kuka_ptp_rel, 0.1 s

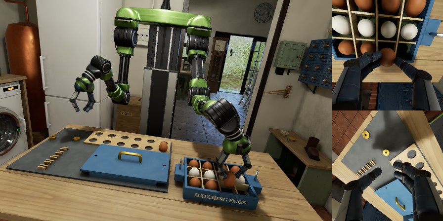R joints 5 1 137 -22 -93 -161, 468 -303 180, 11 -8 -99, -82 56 -14, 25, tips 0 -22 145, 12 20 146, -12 20 146. L joints 6 43 60 -44 -94 -103, 705 376 110, 0 7 -100, 1 100 7, 27, tips 0 23 145, 12 -21 146, -12 -22 147. Torso joints 599. Base. Camera 1276 152 501, -95 -6 -32, -10 99 12

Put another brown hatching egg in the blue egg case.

R: GRIP(25.3)
L: PTP_REL {A1 -0.03, A2 -0.22, A3 -1.10, A4 0.03, A5 0.94, A6 0.94}
L: GRIP(12.4)
